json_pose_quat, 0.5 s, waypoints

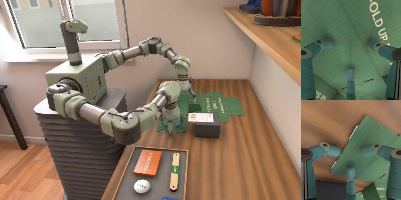R 500 -70 8, 0 18 -98, -2 98 18, 44, tips 0 -30 133, 26 15 133, -26 15 133. L 543 197 17, -1 0 -100, 100 0 -1, 80, tips 0 48 146, 42 -24 146, -42 -24 146. Base. Camera 596 -934 622, -19 87 -46, 98 18 -7
{"right": {"position": [0.500, -0.070, 0.008], "rotation": [0.001, 0.009, -0.996, -0.088], "gripper": 0.044, "thumb": [0.000, -0.030, 0.133], "index": [0.026, 0.015, 0.133], "middle": [-0.026, 0.015, 0.133]}, "left": {"position": [0.543, 0.197, 0.017], "rotation": [0.002, -0.706, -0.708, 0.003], "gripper": 0.080, "thumb": [0.000, 0.048, 0.146], "index": [0.042, -0.024, 0.146], "middle": [-0.042, -0.024, 0.146]}, "base": [0.000, 0.000, 0.000]}

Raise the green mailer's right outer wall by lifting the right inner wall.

{"right": {"position": [0.500, -0.059, 0.004], "rotation": [0.003, 0.008, -0.993, -0.118]}, "left": {"position": [0.540, 0.198, 0.000], "rotation": [0.001, -0.710, -0.705, 0.000], "gripper": 0.077, "thumb": [0.000, 0.049, 0.147], "index": [0.034, -0.020, 0.147], "middle": [-0.042, -0.031, 0.147]}}
